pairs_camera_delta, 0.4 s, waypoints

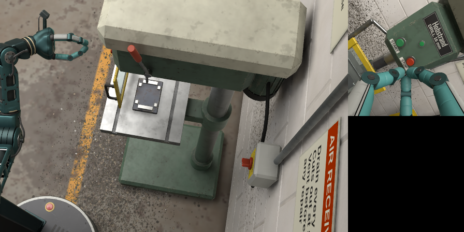R -288 -227 1582, 99 1 14, 10 64 -76, 4, tips 0 -12 152, 9 5 153, -8 5 153. Camera 2753, 3 -34 -94

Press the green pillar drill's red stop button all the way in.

position x=+33 y=+8 z=+5 grip=-4 thumb thumb_x=+0 thumb_y=+3 thumb_z=+0 index index_x=-4 index_y=-3 index_z=-1 middle middle_x=+4 middle_y=-3 middle_z=-1
